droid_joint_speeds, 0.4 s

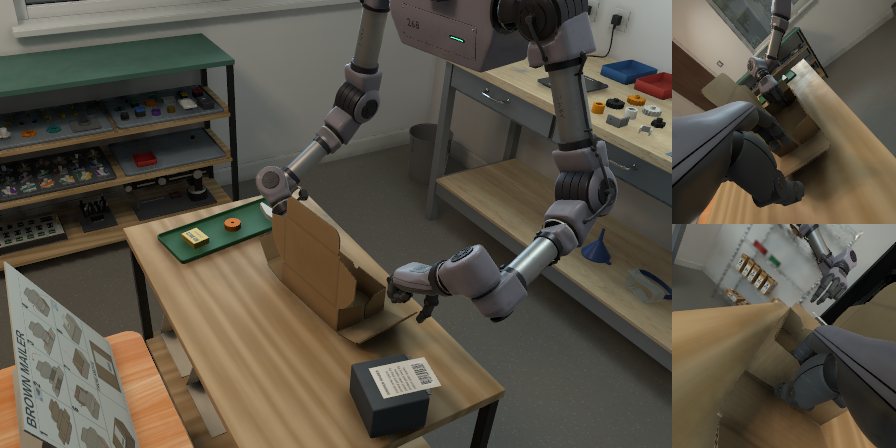R joints -5 8 62 -113 72 58, 308 -104 798, 5 29 -96, 0 96 29, 0, tips 14 43 123, 21 54 126, 5 55 126, -12 42 56, -28 40 50. L joints -8 26 83 -106 81 75, 323 227 902, 5 -16 -99, 2 99 -16, 49, tips 15 -14 124, 23 -77 126, 5 -78 125, -11 -40 66, -27 -38 59. Torso joints 624. Base. Camera 1105 878 1742, -56 -63 -54, -77 64 4

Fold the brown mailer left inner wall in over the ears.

[0.00, 0.00, 0.00, 0.00, 0.00, 0.00, 1.00, 0.000, 0.000, 0.000, 0.000, 0.000, 0.000, 0.000, 0.000, 0.000, 0.000, 0.000, 0.000, 0.000, 0.000, 0.000, 0.12, 0.05, -0.40, 0.04, 0.04, -0.23, 0.64, 0.000, -0.014, -0.001, 0.000, 0.012, -0.001, 0.000, 0.012, -0.001, 0.000, 0.000, -0.003, 0.000, 0.000, 0.000, 0.000, 0.000, 0.000, 0.000]
